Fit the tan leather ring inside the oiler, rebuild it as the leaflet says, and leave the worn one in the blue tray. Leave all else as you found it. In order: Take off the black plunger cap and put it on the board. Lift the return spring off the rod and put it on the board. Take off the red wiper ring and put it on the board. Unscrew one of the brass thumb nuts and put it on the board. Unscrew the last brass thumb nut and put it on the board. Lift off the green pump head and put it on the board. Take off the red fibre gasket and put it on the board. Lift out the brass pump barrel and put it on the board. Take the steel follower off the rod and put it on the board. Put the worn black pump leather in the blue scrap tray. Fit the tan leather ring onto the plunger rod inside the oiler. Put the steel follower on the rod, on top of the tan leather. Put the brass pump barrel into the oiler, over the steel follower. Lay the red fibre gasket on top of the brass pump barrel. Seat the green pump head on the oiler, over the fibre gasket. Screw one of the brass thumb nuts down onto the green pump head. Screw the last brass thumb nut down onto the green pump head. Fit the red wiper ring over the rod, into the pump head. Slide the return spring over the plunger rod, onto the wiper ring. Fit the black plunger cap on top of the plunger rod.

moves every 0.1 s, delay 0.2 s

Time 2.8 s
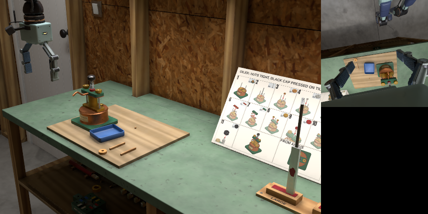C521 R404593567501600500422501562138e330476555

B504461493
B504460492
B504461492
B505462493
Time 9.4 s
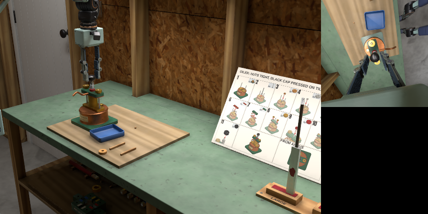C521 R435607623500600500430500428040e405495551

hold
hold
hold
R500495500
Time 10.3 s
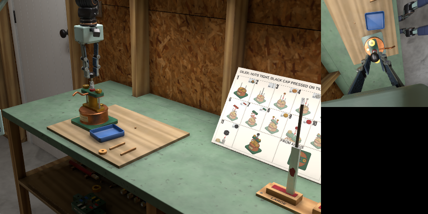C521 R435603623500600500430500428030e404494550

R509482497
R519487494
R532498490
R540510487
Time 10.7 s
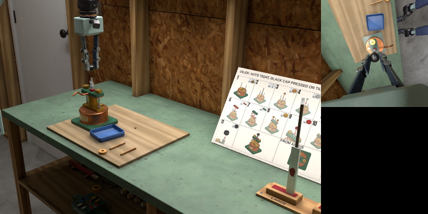C521 R436596622500600500430500428030e403492548

R540522488
R537531490
R530538491
R525542492
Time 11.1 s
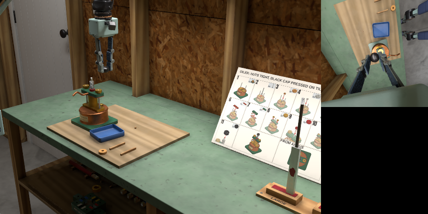C521 R451599617499600500430499428030e410496547

R521546494
R516546496e520524504
R512547497e517524505
R509548497
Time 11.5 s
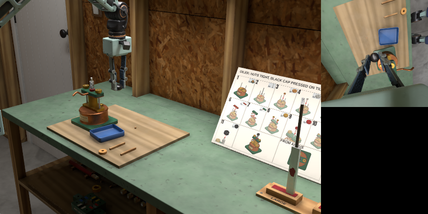C521 R463617614499600499430499428030e420506550

R506549498
R504548499
R503540499
R501531499
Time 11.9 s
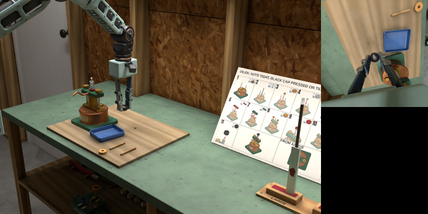C521 R467638613499600499430499428030e427518553

R500521500
R500513501
R500506500
hold
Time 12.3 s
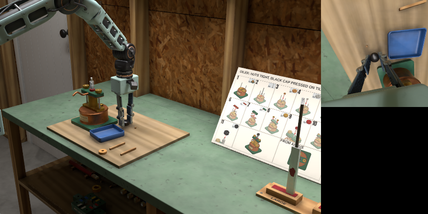C521 R468652612500600499430499428030e430527556

hold
R500502500500500500513
hold
hold
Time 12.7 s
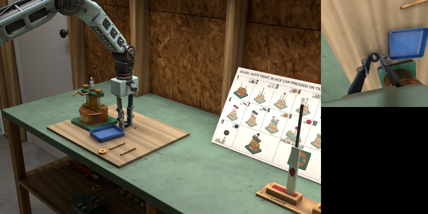C521 R468653613500600500430500428030e430527557

hold
hold
hold
hold
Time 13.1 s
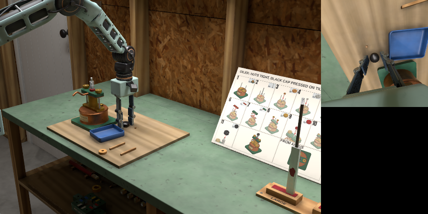C521 R468654613500600500430500428043e430528557

hold
R500487500
R500473500
R498458500
R496451501
R493446503
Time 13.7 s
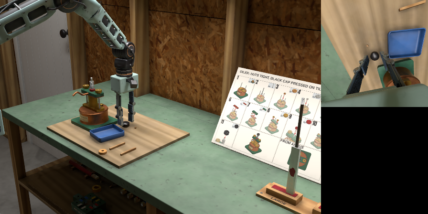C521 R468648613501600500430500428043e429524555

R488447503
R481448506
R475453508
R468458510
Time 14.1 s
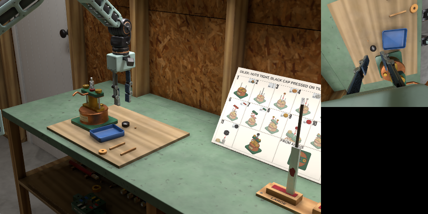C521 R465626613501600500430501428043e423510551

R461463512
R457472513
R455480514
R463491511
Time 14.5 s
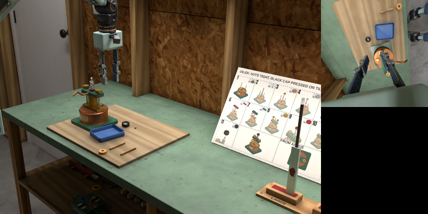C521 R451607617501600501430501428043e412499548

R474498508
R487501504
hold
R500500500
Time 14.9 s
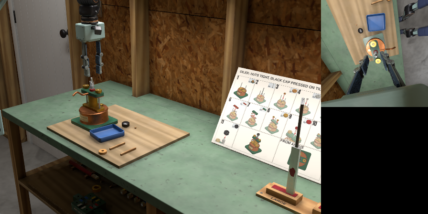C521 R435602622501600500430501428043e404493549

hold
R500501500500500500490
R500509500
R500517500
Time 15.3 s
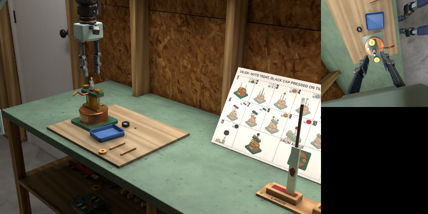C521 R434602623500600500430500428043e404493550

R500523500
R500524500
R500519500
R500512500500500500500
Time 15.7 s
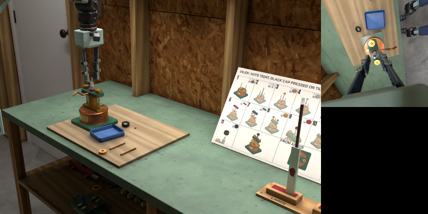C521 R434610623500600500430500428033e406496551

hold
hold
hold
R500500500
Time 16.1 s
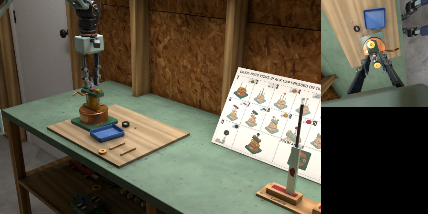C521 R434614623500600500430500428033e407498553

R500500500500500500467
hold
hold
hold
hold
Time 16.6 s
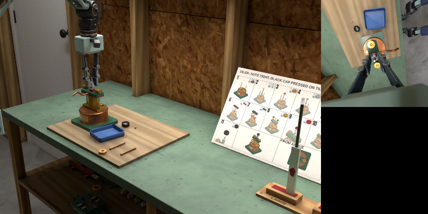C521 R434614623500600500430500428019e407498553

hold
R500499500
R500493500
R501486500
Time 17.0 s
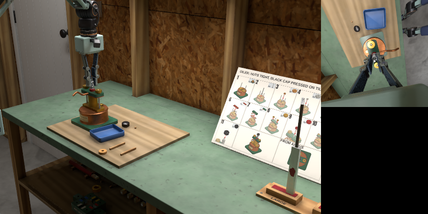C521 R434614623500600500430500428015e407498553

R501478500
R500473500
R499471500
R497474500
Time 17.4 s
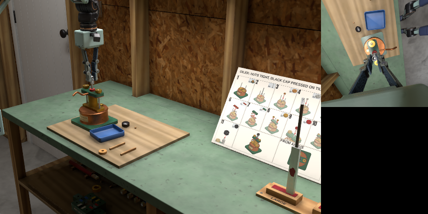C521 R435607623500600500430500428016e406496552

R488479498
R476485495
R462497493
R453511492
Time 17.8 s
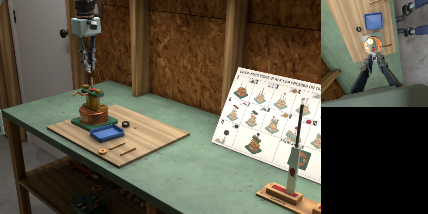C521 R431597622500600500430500429015e402491548

R452525491
R457534492
R465542493
R472547495
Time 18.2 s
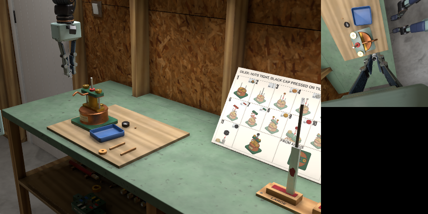C521 R412603619501600500430501428015e394486546

R478550496
R483551496
R488552498
R491554498
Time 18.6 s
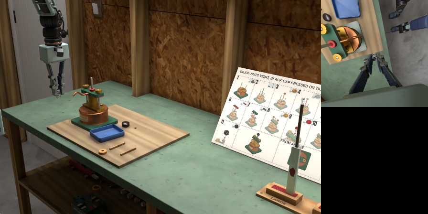C521 R400624617500600500430500428015e394490554

R495547499
R498538499
R499526500
R500515500
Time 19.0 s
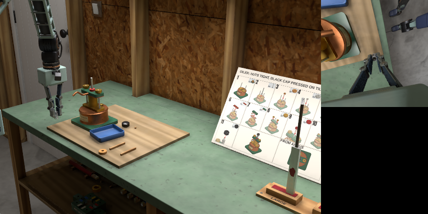C521 R397646616500600500430500428015e396501567

R500506500
hold
hold
R500501500500500500518
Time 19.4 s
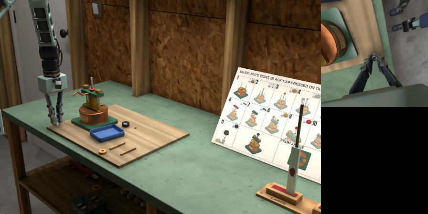C521 R397652616500600500430500428015e397506571

hold
hold
hold
hold
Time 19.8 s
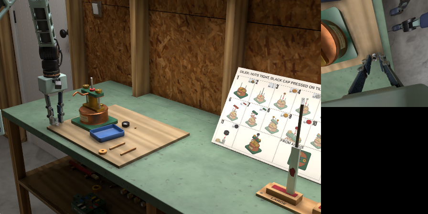C521 R397652616500600500430500428031e397506571

hold
R500489500
R500477500
R501465500
R502457500
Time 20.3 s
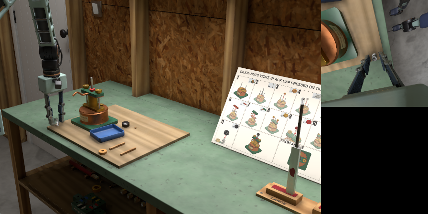C521 R397650616500600500430500428033e397505570

R506453501
R509451502
R515453503
R520456504
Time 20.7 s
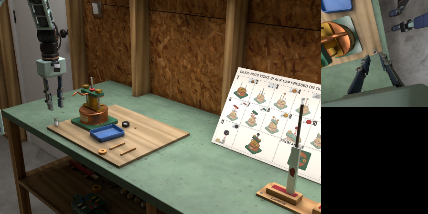C521 R398633616500600501430501428033e395495560

R526461505
R532463507
R538469507
R542476508
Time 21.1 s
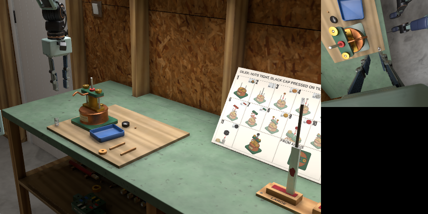C521 R406613618500600501430501428033e394488550

R545484509
R545490509
R534498506
R522503504
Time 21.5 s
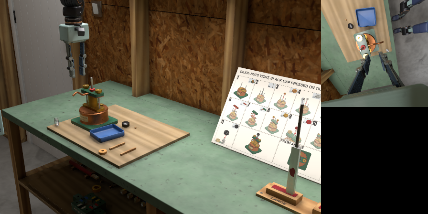C521 R424602621500600500430500429033e399490548

R510503502
hold
hold
R500500500
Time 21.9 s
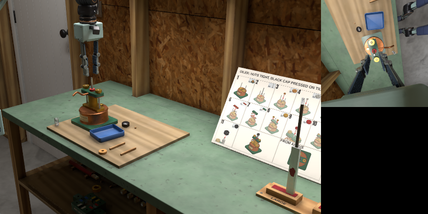C521 R434602623500600500430500428033e405494550

R500502500
R500512500
R500522500
R500530500
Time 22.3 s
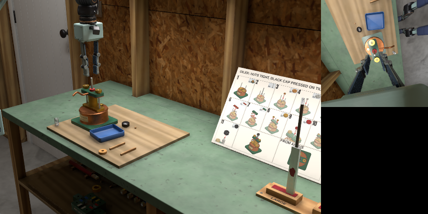C521 R435602623500600500430500429033e404494550

R499532500
R500526500
R500516500
R500507500
